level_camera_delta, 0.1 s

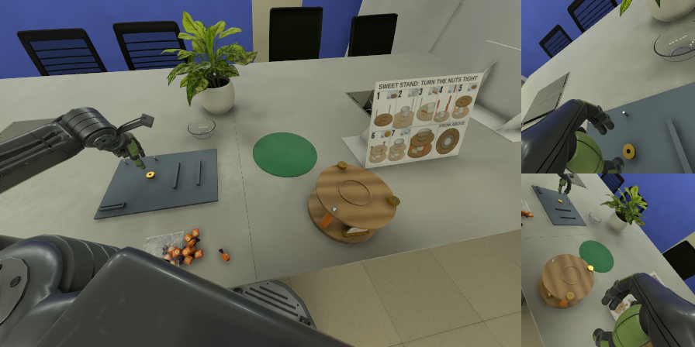R 437 165 191, 1 100 -3, -63 3 77, 36, tips 15 21 125, 23 72 125, 6 73 125, -10 40 66, -22 39 60. L -397 414 401, -1 100 -1, 52 0 -85, 43, tips 15 -18 124, 24 -76 125, 6 -76 125, -10 -41 66, -21 -39 59. Base. Head 20 50. Camera 510, 0 77 64, 100 0 0

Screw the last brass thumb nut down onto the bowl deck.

R500500500500500500501t500500500i500500500m500500500r500500499l500500500 L499523497500500500501t500500500m500500500r500500499l500500500 B500500500
